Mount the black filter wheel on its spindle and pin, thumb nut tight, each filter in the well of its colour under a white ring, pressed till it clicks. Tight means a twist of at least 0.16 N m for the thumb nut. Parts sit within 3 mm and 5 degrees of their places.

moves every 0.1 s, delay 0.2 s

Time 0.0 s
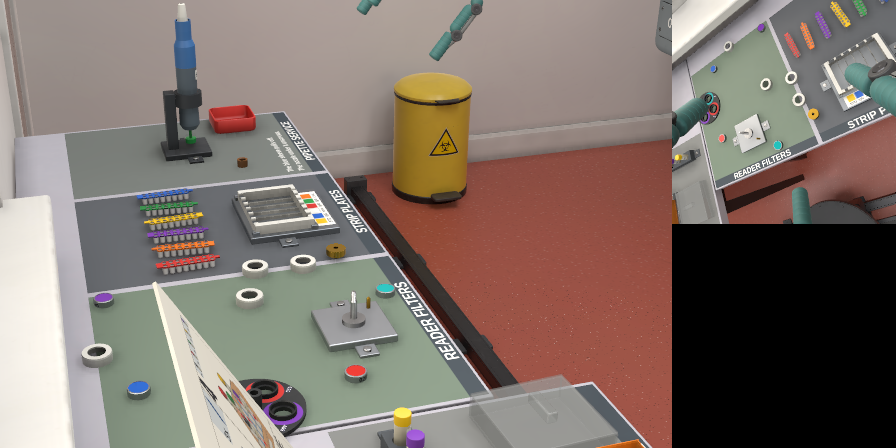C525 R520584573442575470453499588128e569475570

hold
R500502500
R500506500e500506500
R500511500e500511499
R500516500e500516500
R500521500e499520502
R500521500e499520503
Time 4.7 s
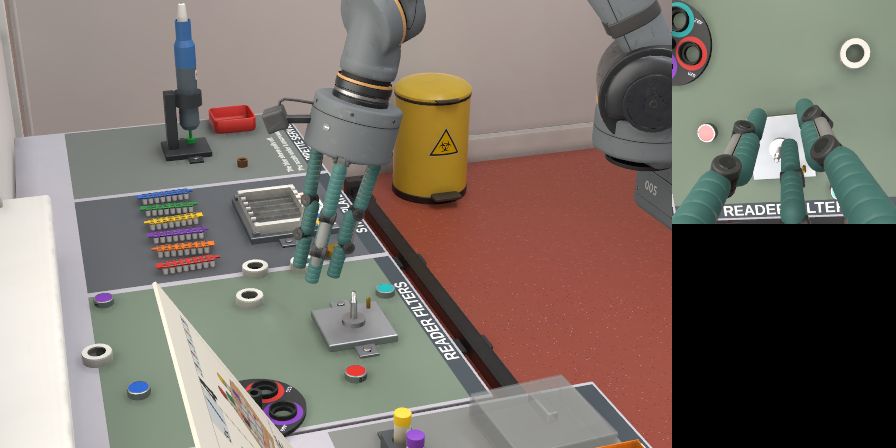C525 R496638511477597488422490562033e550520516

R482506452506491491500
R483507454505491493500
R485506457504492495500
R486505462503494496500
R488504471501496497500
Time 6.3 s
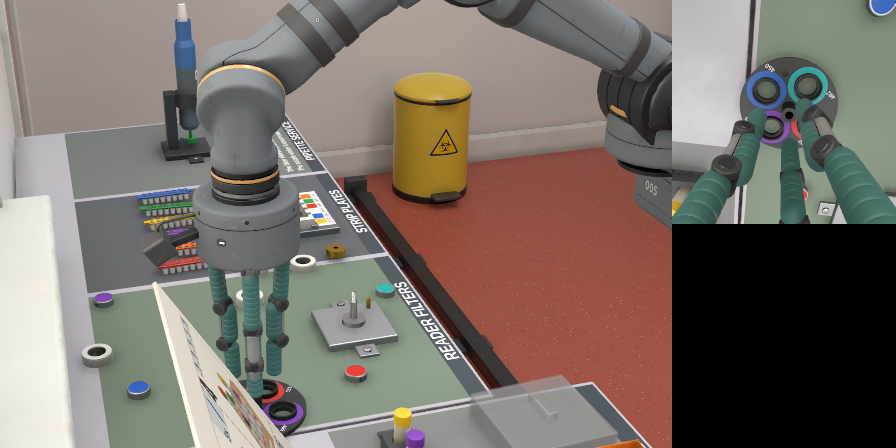C525 R480646471500600500409500541033e529543486

R499516504
R499514501500499500500
R500510500
R500506500500500500500
hold
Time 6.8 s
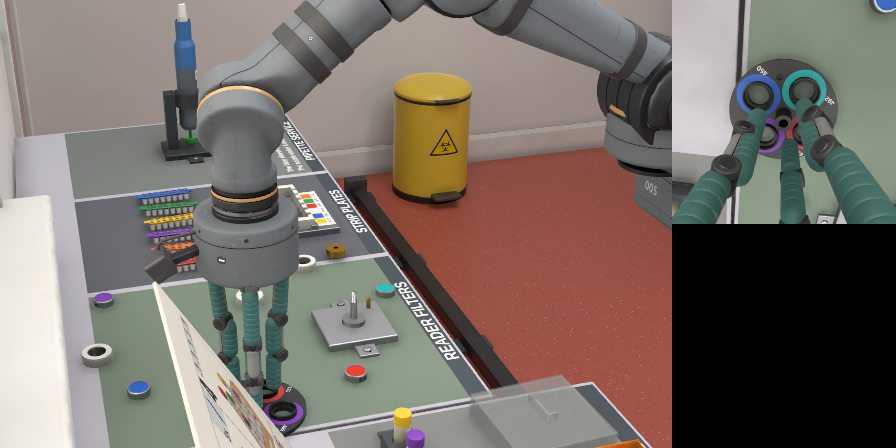C525 R480652472501600500408501540033e527546486

R500501500
hold
R500500500500500500480
R500500500
hold
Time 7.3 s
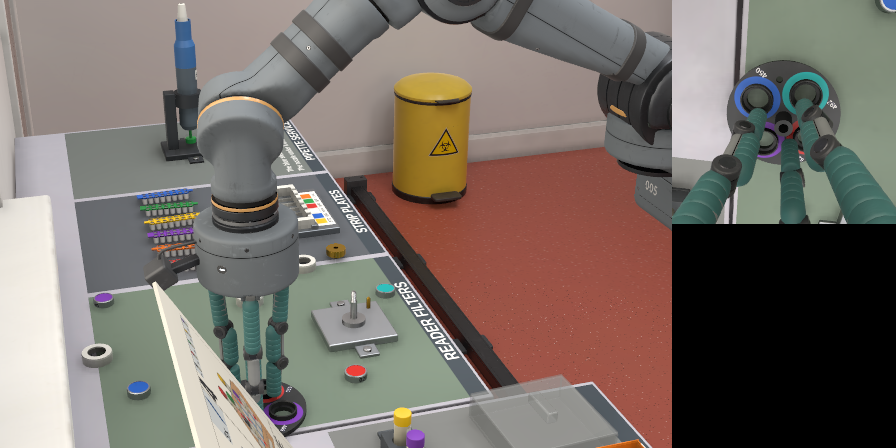C525 R480653472501600500408501540033e527547486

hold
hold
hold
hold
R500500500500500500497
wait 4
R500490500
R501479502500497500500
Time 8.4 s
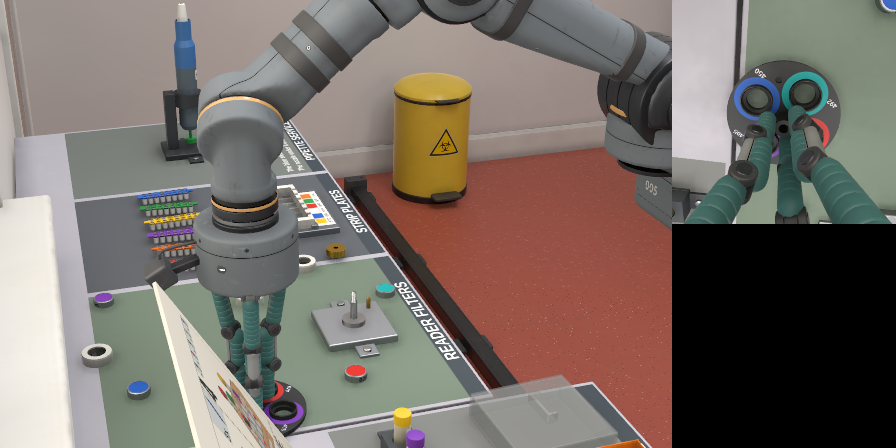C525 R480653472501600500408501540015e527547486

R505473509500482500500
R510474515499465500500
R512481518499455500500
R513489519500452500500
R512494519500451500500
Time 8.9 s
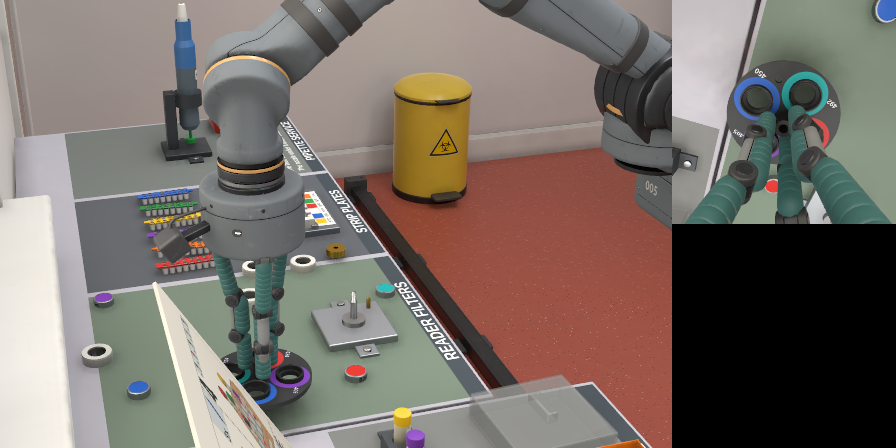C525 R482643476500600500401500514015e531539490

R512496518500451500500
R511498517500451499500
R511498516501450499500
R510498516500450500500
R510497516500451500500
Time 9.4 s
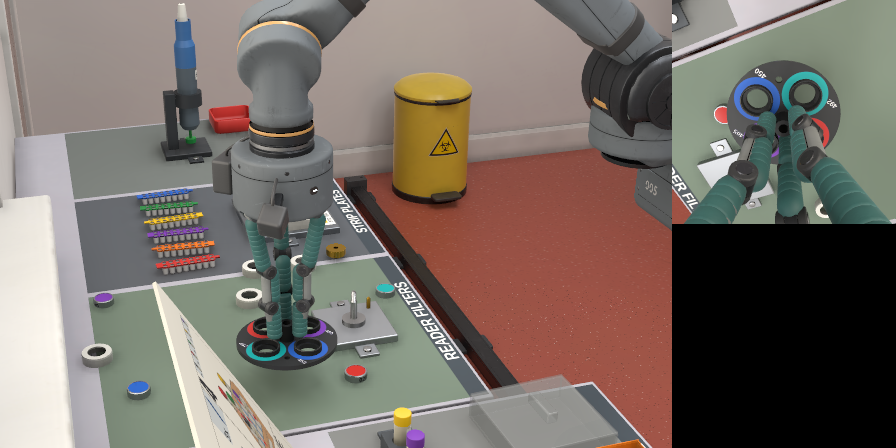C525 R489640485500600499428500430015e535531498

R510497516500451500500
R510498515500450500500
R511498516500450499500
R511497517500450499500
R511498517500451500500
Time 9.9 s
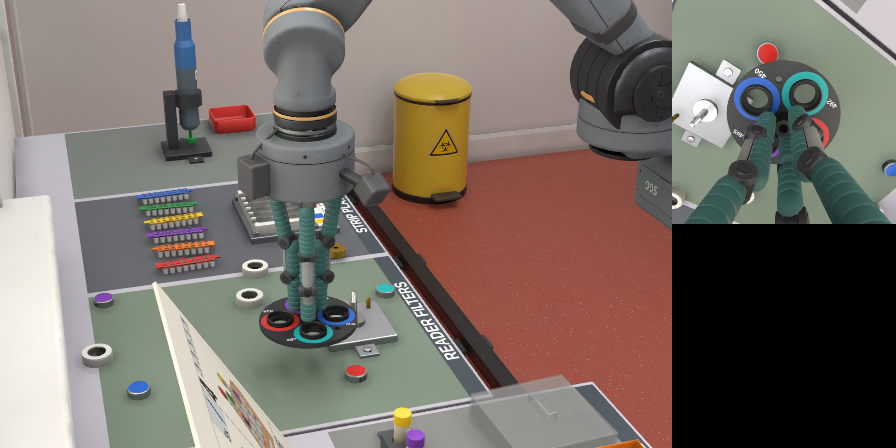C525 R494639494500600500514500401015e538526505

R511498517500451500500
R512497518500451499500
R513497519500451499500
R513498520500455500500
R512499519500461500500
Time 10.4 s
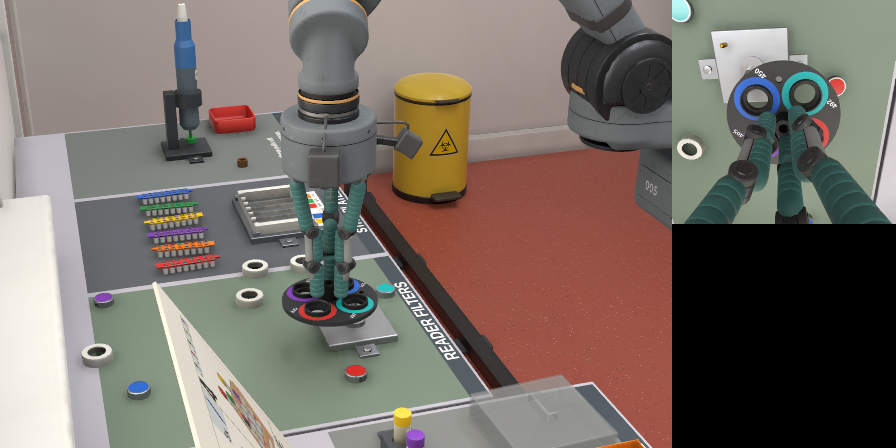C525 R500638502500600500583500444015e542523514

R510500515500472500500
R507501511500483499500
R504502506500492499500
R502503502
R501502501
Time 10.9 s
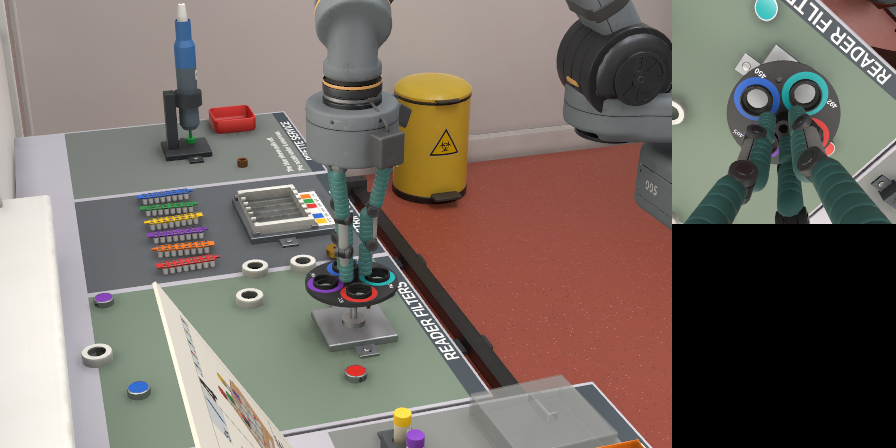C525 R506637511500600500599500510015e546520521

hold
hold
R500504500
R500508500501501500500
R500511500501502500500
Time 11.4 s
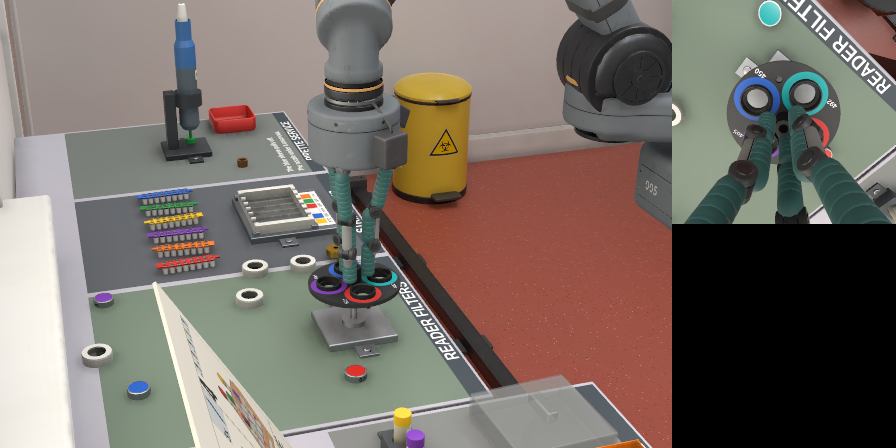C525 R507638513501600500599499514015e545520521

R500511500
R500511500
R500511500
R500511500
R500510500
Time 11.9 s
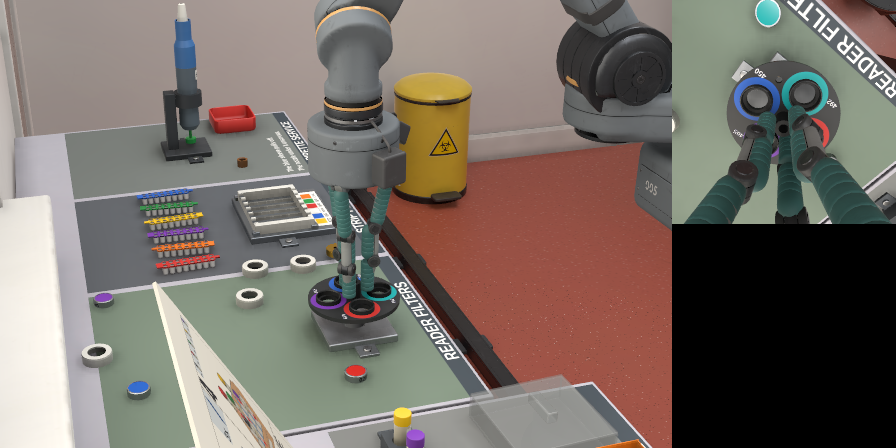C525 R507644513501600501599499513015e541523520

R500508500
R500506500
R501504500
R500502500
hold
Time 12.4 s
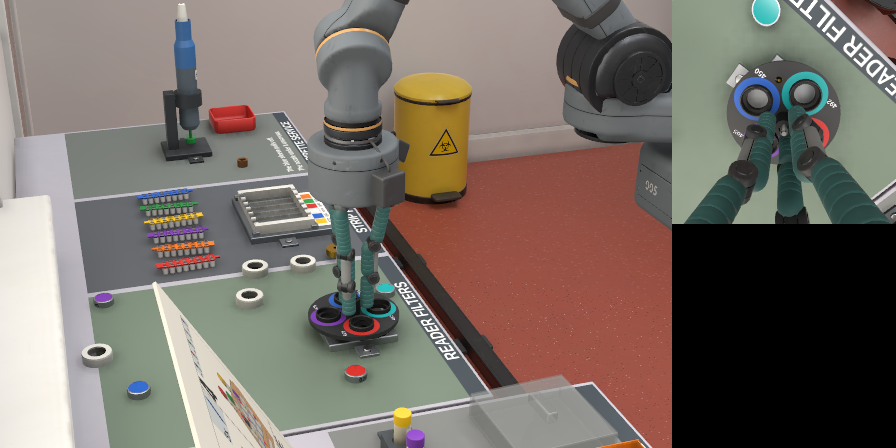C525 R507649513501600501599499513015e538525519

hold
R500500500
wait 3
R500500500500500500513
hold
hold
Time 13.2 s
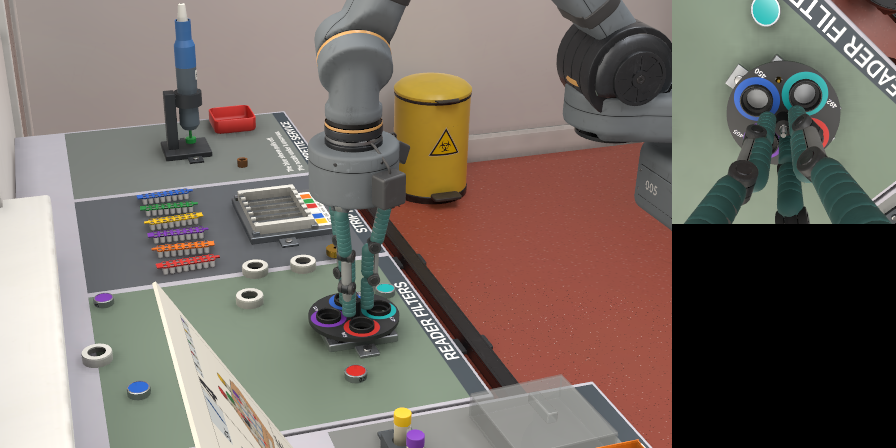C525 R507649513501600500599499513015e538526519

hold
R500497500
R500489501
R499481506500499500509
R499475518500498500500
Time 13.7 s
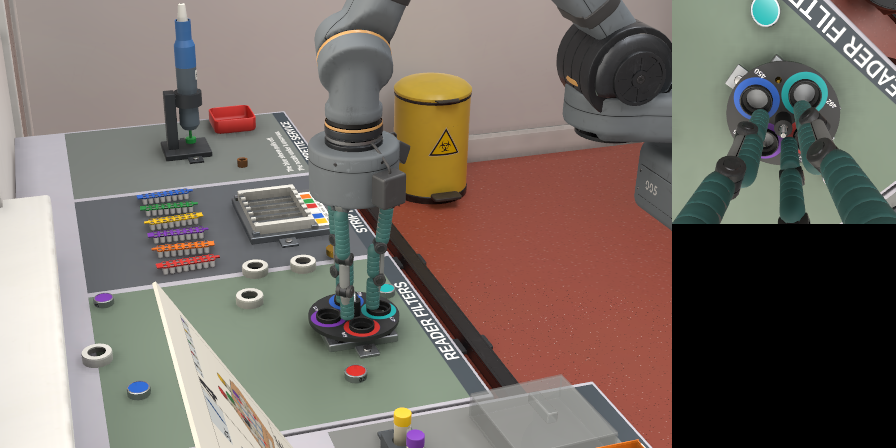C525 R507649513501600500599499513028e538525519

R497475532500497500500
R495485543500495500500
R494496550500494500500
R494500552500493500500
R494500551500493500500
